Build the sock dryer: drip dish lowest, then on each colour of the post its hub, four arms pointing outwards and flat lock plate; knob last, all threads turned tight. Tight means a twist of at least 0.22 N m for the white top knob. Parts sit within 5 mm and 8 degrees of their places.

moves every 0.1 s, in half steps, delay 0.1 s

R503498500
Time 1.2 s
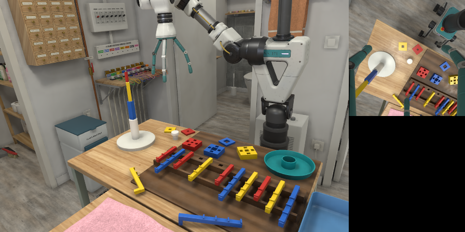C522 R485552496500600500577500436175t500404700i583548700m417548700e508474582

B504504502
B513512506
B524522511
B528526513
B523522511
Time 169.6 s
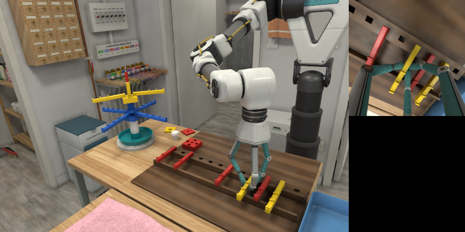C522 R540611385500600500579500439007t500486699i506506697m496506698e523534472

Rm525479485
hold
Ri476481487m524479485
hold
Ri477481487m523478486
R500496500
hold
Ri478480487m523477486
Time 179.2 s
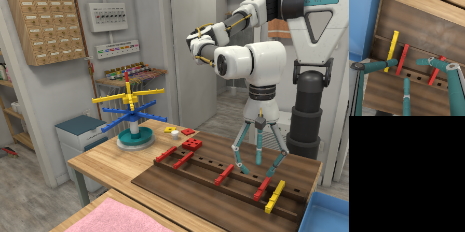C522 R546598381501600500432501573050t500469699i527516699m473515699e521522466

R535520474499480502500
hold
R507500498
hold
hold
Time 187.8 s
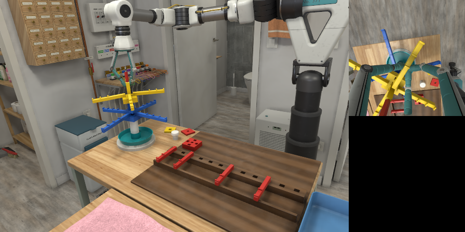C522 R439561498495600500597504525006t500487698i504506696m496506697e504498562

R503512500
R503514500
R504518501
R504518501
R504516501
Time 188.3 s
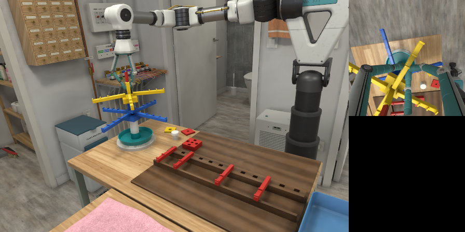C522 R439565497495600500597504525006t500487698i504506696m496506697e505499562

R504510501
hold
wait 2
R503496500t500525490
Rt500515494i487488493m514488492
R503494500t500496499i507500500m493500500
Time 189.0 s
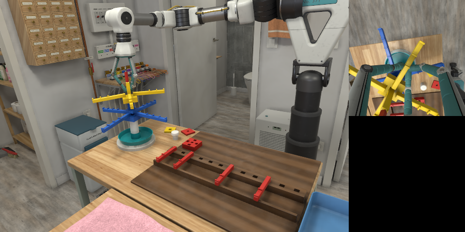C522 R439567498495600500597505525006t500487698i504506696m496506697e505499562

Rt500483502i521508503m478508503
Rt500481502i524510503m475510503
Rt500485502i519510503m479510503
Rt500495501i507504501m493504501
Rt500501500i500501500m500501500
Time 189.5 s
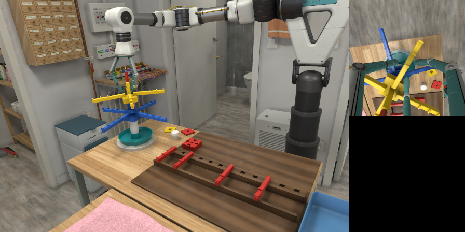C522 R439567498495600500597505525050t500468700i527515699m473515699e505499562

hold
R504494501
R504480501
R504460501
R505440504497502500500
R509432512497506500500
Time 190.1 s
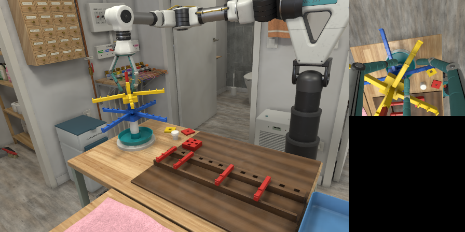C522 R439564498495600500597505525051t500469700i527516699m472516699e505498562

R516446535496508499500
R526466561495510496500
R545486579495512496500
R562492579492514497500
R589496549491516498500
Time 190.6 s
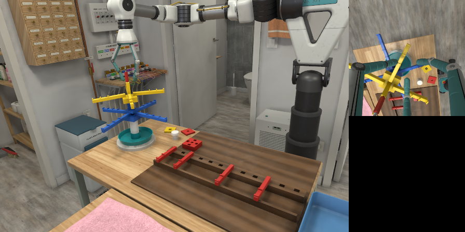C522 R442555506496600498598504519051t500469700i527516699m472516699e508494570

R610500512491518498500e553466575
R627520478491518495500e544476555
R629542459491518495500e538484545
R621574460489518494500e531488535
R608598463490518497500
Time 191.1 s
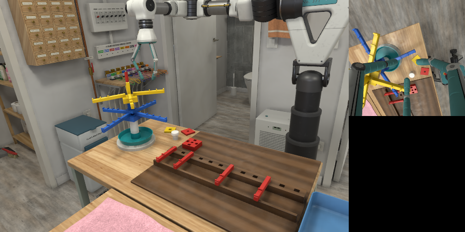C522 R464558508497600492600504506051t500469700i527516699m472516699e520487586

R592620470490518497500
R579630473490518497500
R563638481490520497500
R548642487488520499500
R531638493490518500500
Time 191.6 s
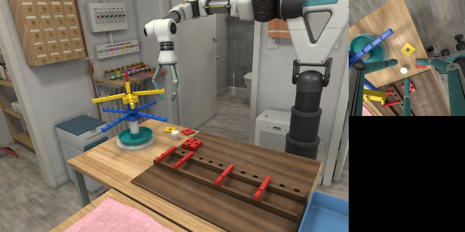C522 R483583501497599486600502492051t500469700i527516699m472516699e522486589

R518626496490514500500
R508598499493512499500
R504568501494508501500
R503536502
hold
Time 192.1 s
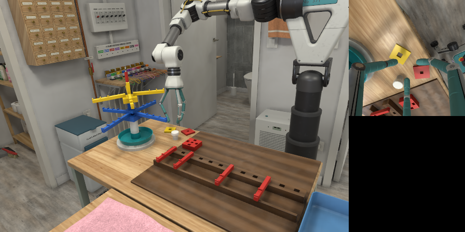C522 R487609500496598480598500481051t500469700i527516699m472516699e518490585

hold
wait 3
R502496497
hold
R502498497
hold
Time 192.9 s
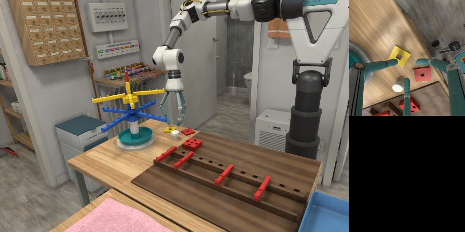C522 R487610500495598479598501480051t500469700i527516699m472516699e518490585

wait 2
Rt500487500i491494500m510494500
Rt500482502
Rt500482501i492495500
Rt500481500m503498500
Rt500481499
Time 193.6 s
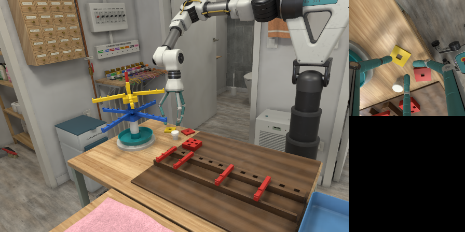C522 R487610500495598479598501480048t500452701i519511699m482511699e518490585

Rt500482499
Rt500489499
hold
hold
R503514500t500503500i498499500m502499500
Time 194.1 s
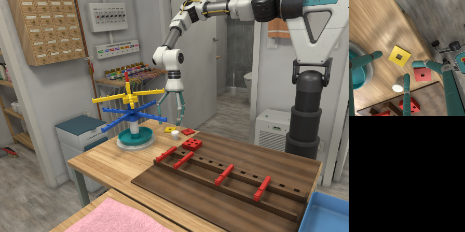C522 R487610500495598479598501480062t500429700i518510699m483510699e518490585

R503530500497502500500t500505500i496498500m504497500
R503544500t500505500m504497500
R503540500t500505500i496498500m504497500
R506528499t500505500i496498500m504498500
Rt500505500i496498500m504498500
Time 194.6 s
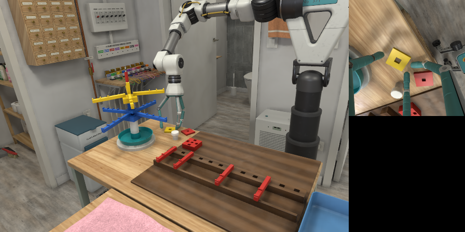C522 R487617500495597478598500480050t500435699i513508699m487507699e516493582

Rt500505500i498498501m504498500
Rt500505500i498499501m504498500
R501500498t500505500i499499501m504498500
Rt500505500i498499501m504498500
Rt500505500i499498501m504498500
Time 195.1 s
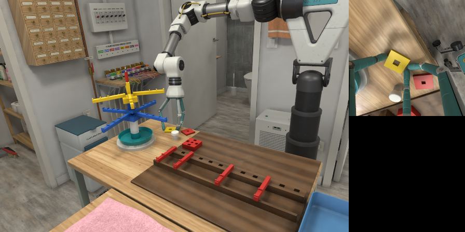C522 R487618500495598478598500479037t500442699i507505698m493504700e516493582

Rt500505500i499498501m504498500
Rt500499500i498498501m500499500
Rt500499500
Ri501500501
Rt500512499i491494495m515492493
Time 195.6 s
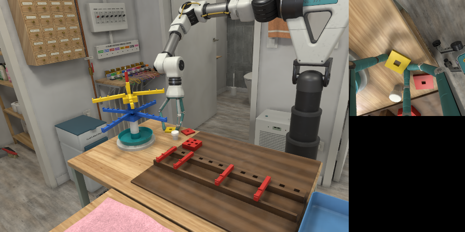C522 R487618500495597478598500479033t500444699i505504699m494503700e516493582

Rt500524497i479487488m527485486
R503496500t500532495i469482481m536480479
R503478500i470482483m534480480
R506456499500498500500t500530496i469481483m534479480
R509420502500494500500m534479480
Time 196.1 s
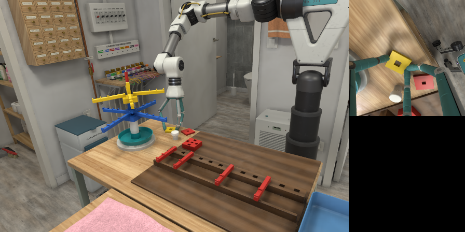C522 R487617500495597478598500480028t500448698i503503698m497503699e517492583

R516390505500490500500e536464541
R522362507500488500500e547456550
R527348511500484500500e555456553
R529340512500482500500e556458549
R527340511500482500500e555462546
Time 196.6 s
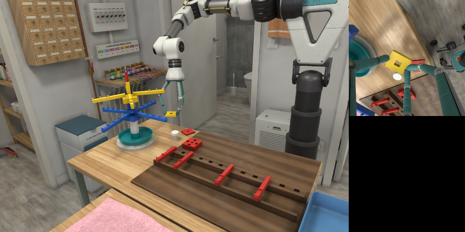C522 R489595501496597478599501486028t500448698i503503698m497503699e524485591

R516338505500482500500e544476535
R501340498501482498500
R472348483501480498500
R444358471501482498500
R421370458498482499500
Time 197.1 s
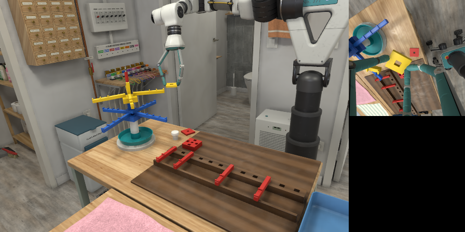C522 R491561502499598478600501500028t500448698i503503698m497503699e531480597

R410376452498482499500
R406380451500482500500
R403384449500482500500
R394404444502482501500
R386430441502482501500e415540365
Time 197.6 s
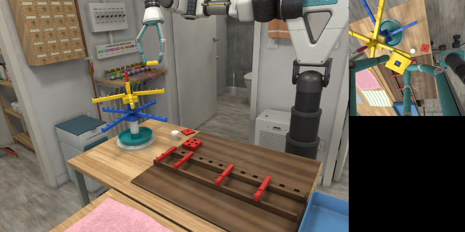C522 R470532492503597477599500515028t500448698i503503698m497503699e512491576

R394468444502484501500
R409498454502488501500
R441524471500490503500
R470536487
R491528495500496503500
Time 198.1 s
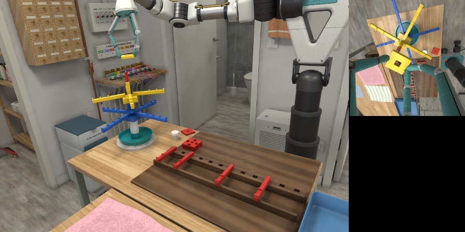C522 R451528482507597478597499525028t500448698i503503698m497503699e502494557

R502514501500498503500
R503502500
hold
hold
hold
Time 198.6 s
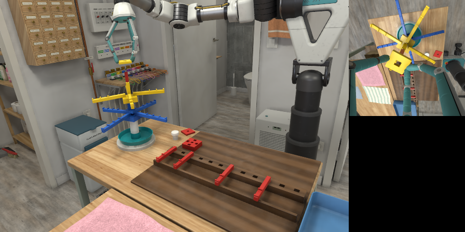C522 R449532481506597478596500527028t500448698i503503698m497503699e502495557

hold
R504496501
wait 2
R503506500498502499500
R500514500500504497500
R500526500
R500532500
R503536500500502500500
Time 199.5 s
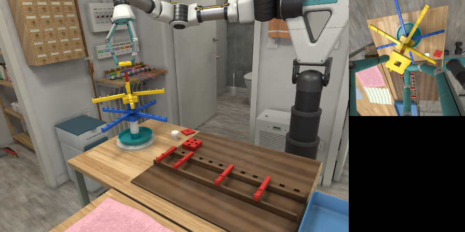C522 R449534481507597478597499525028t500448698i503503698m497503699e502496557

R504540501
R504548501
R506556499
R504556501
R504550501
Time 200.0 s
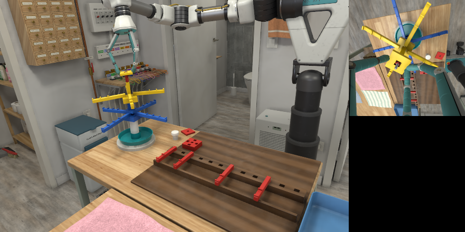C522 R449546481507597478597499524028t500448698i503503698m497503699e504498560

R504544501
R504546501
R503548500
R503550500
R504542501
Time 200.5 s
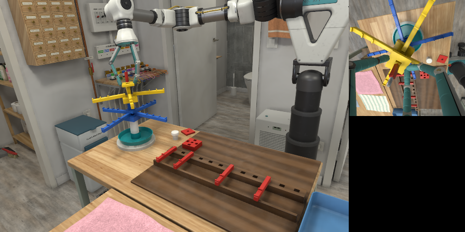C522 R449555481507597478597499524028t500448698i503503698m497503699e504499562

R504532501
R504518501
hold
hold
hold
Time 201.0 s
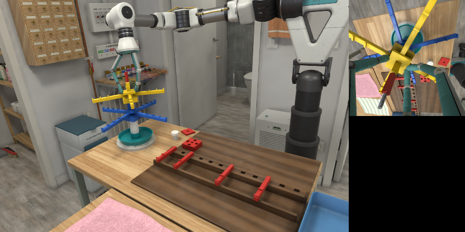C522 R449562481507597478597499524028t500448698i503503698m497503699e505501563

R503496500t500515499i484490493m518489492
Rt500500501i500500501m500500501
Rt500499500i501500500m499500500
Rt500499500i501500500m499500500
Rt500499499i502500499m499500499
R504494501t500498500i502501500m499501499
R503484502t500492500i513506500m490505499
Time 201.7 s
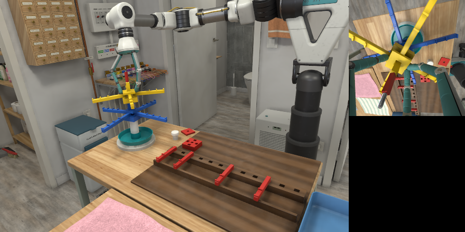C522 R449562481507597478597499524034t500445698i505505698m494505700e505501562

R501470508t500487501i524512501m479511500
R497466526t500485501i530516501m472515500
R493468548t500485501i531518501m470517500
R487476569t500484500i525515500m472516500
R484480579t500486500i519511500m479512500
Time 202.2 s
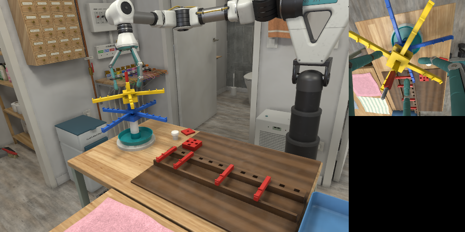C522 R448558484507597478597499524090t500427700i537521700m466520700e506499564

R486484570t500493500
R489486553t500499500
R497492530t500503500
Rt500504500
Rt500505500
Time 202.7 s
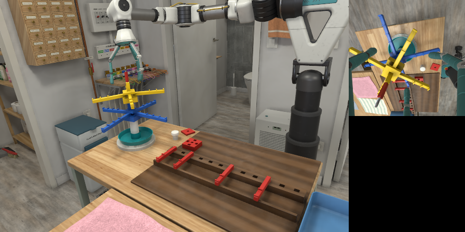C522 R444555498507597478597499524128t500416700i555532700m445532700e509495571

Rt500504500
Rt500504500
Rt500504500
Rt500504500
Rt500504500
Rt500504500
Rt500505500
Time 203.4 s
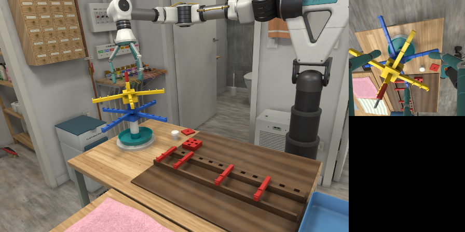C522 R444555498507597478597499524120t500429700i555532700m445532700e509495571

Rt500505500
Rt500505500
Rt500504500
Rt500504500
R516496505499502502500
R533496510499508502500
R563496507497516500500
R590496492497522500500e537464560
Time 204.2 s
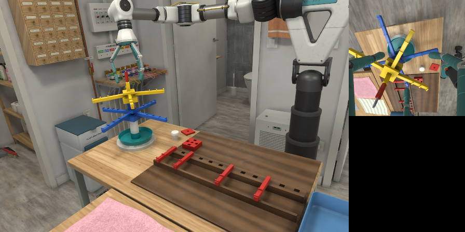C522 R446555499506597478597499523115t500436700i555532700m445532700e510494573

R611496462496528499500e536470551
R618496430496532499500
R623500408496534499500
R622506400496536499500
R620522399496536499500
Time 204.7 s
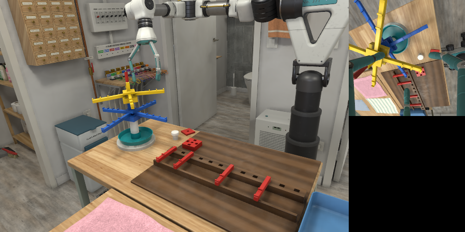C522 R469555488500597474600501500115t500436700i555532700m445532700e516488582

R617542403494538498500
R609566413496540499500
R599588420496540499500
R587608431494538501500
R575622440494536501500
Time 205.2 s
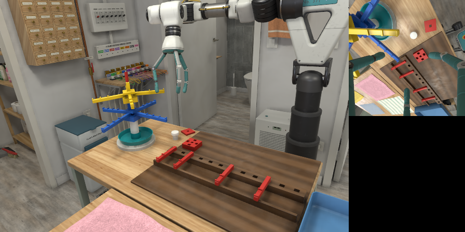C522 R492568468492596473596500472115t500436700i555532700m445532700e511495574

R569628448496536502500
R565630449496536502500
R562624450496534502500
R559616454496532502500e483568438
R547592463497526500500
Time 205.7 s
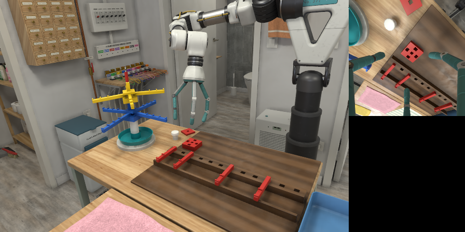C522 R504593458484595473587500450115t500436700i555532700m445532700e506507564

R535568474499518502500
R521538486499510502500
R512518494
R506504499500502500500
hold
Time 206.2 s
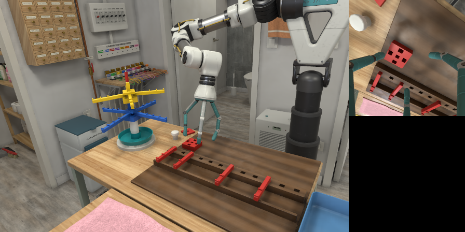C522 R510607452480594474579500439115t500436700i555532700m445532700e505517555

hold
R503496500
hold
Rt500489500i486492500m514492500
Ri484491500m516491500
Rt500490500i484491500m516491500
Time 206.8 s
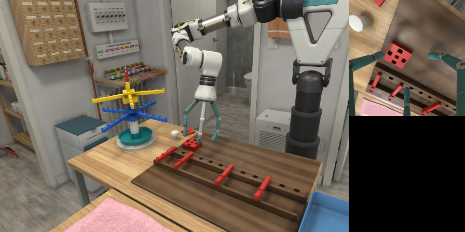C522 R510607452480595474579500439105t500427700i545526700m456526700e504517554

Rt500491500i487492500m513492500
Rt500492500i488493500m512493500
Ri489493500m511493500
Ri489494500m511494500
Ri489494500m511494500
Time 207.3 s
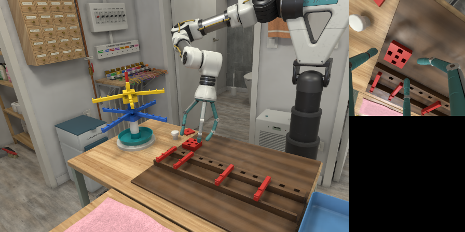C522 R510607452480595474579500439083t500417700i527515700m474515700e504517554

Ri491495500m509495500
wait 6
R503498500
hold
hold
R501516498t500503500i495497500m504497500
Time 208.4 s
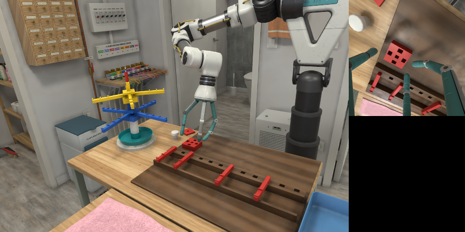C522 R510607452480595474579500439070t500417700i518510700m483510700e504517554

R501532498t500504500m505497500
R501544498500500503500t500504500i494497500m505497500
R501540498t500504500i494497500m506497500
R503528500t500504500i495497500m505497500
R503512500500500500500t500504500i495496500m506497500
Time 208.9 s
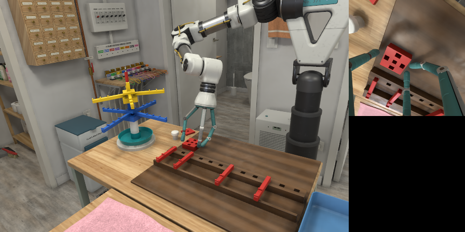C522 R510615452480594474579501439053t500423700i509506700m491505700e505520553

Rt500504500i494496500m505497500
Rt500504500i495497500m505497500
Rt500504499i496498499m504498499
Rt500504500
Rt500505500i497499499
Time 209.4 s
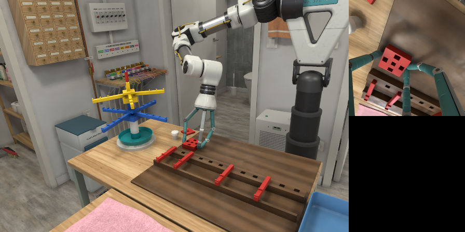C522 R510615452480595474579500439041t500430699i505502700m495502700e505520553

Rt500506500
hold
Rt500504500i492497497m507497497
Rt500515500i480489490m519489490
Rt500526499i468482482m531482482
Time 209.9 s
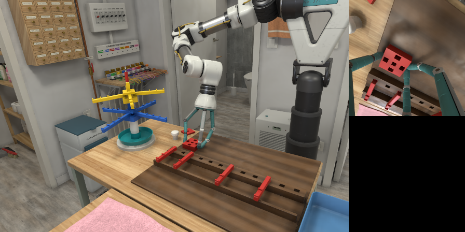C522 R510615452480595474579500439038t500434699i505502700m495502700e505520553

Rt500530499i465480479m535481480
Rt500531498i464480479m536480480
Rt500531498
R504494501
R504478501
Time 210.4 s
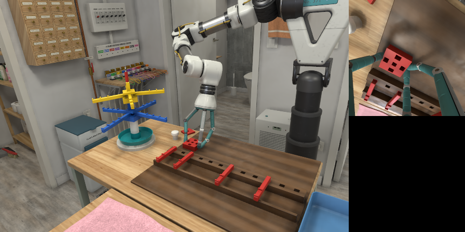C522 R510615452480595474579500439034t500437699i504502700m497502699e505520553

R503456500
R502420501
R499388502500498500500
R484364508500496500500
R466354514500494500500
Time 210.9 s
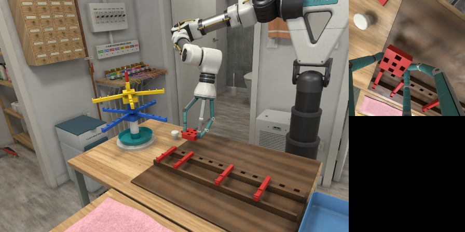C522 R509599452480594474580500440034t500437699i504502700m497502699e504514556

R447354522501494498500
R435356528501494498500
R428358530
R425358530502496501500
R425358530502494501500
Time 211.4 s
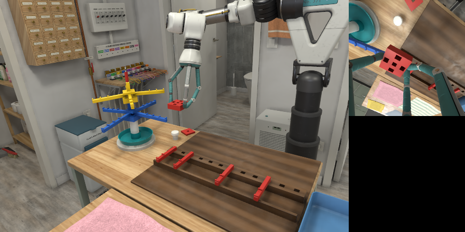C522 R497571457481595474582500442034t500437699i504502700m497502699e506503564

R424358529
R422360531500494500500
R424360532500496500500
R420366534500494500500e495478496
R413374536e493482487
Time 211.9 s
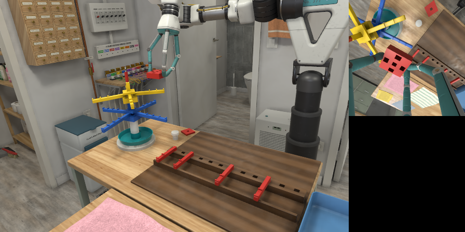C522 R478539464483595473584500446034t500437699i504502700m497502699e507496567

R394404541502494501500e491486485
R382438547
R383478548502496501500
R404504541502496501500
R438524527
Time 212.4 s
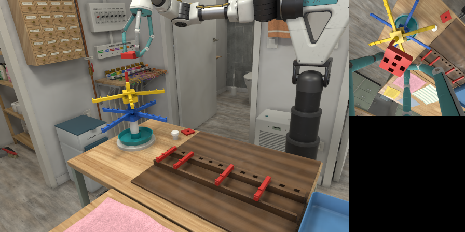C522 R454527474485595473586500449034t500437699i504502700m497502699e505494564

R469534514
R491526505
R502512501
hold
hold
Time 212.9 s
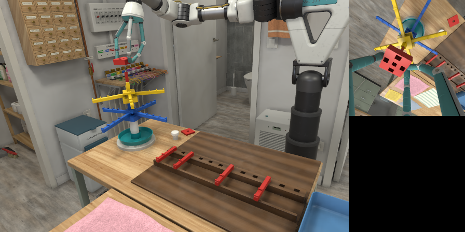C522 R449532475484595474587501450034t500437699i504502700m497502699e506495565

hold
R504506501
R504516501497500500500
R504526501
R503532502
